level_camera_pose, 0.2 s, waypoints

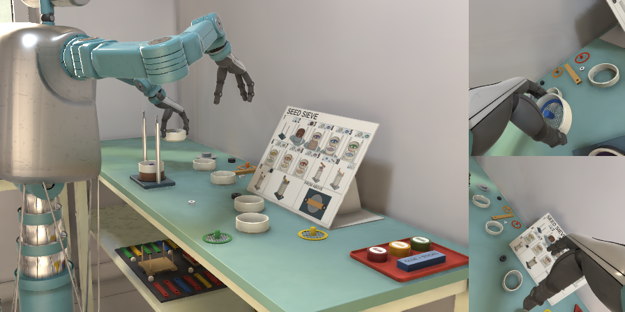R -6 174 1569, 0 100 0, 72 0 69, 96, tips 15 -12 123, 21 106 124, 4 106 125. L -218 346 1988, 0 100 0, -74 1 -67, 81, tips 15 0 124, 24 -94 126, 6 -96 125. Base. Camera 1273, 0 21 98, 100 0 0
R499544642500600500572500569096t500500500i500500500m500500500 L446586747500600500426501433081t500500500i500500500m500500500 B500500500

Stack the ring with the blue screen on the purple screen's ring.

L440587735500600499419500441066t500485501i499507501m500508500
